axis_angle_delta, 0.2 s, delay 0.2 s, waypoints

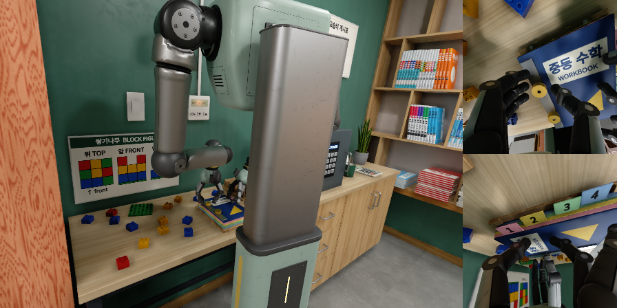R 325 -74 58, -1 53 -85, -100 4 4, 31, tips 0 -25 145, 23 103 129, 0 24 147, -23 103 129. L 324 39 66, 1 5 -100, -30 -95 -5, 35, tips 0 27 145, 23 -25 147, 0 -26 147, -23 -26 147. Base. Camera -562 388 534, 86 -43 -26, -43 -90 7

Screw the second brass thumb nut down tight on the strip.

right position: -0.2 -0.1 -0.5; rotation: -0.49 0.87 -0.07 1.0; gripper: 3.4; thumb: 0.0 -0.4 0.1; index: 0.0 0.0 0.0; middle: 0.0 0.0 0.0
left position: 0.0 0.6 -0.1; rotation: 0.01 0.01 1.00 55.2; gripper: 3.6; thumb: 0.0 0.0 0.0; index: 0.0 0.0 0.0; middle: 0.0 0.0 0.0; ring: 0.0 0.0 0.0
base: 0.1 0.1 0.0
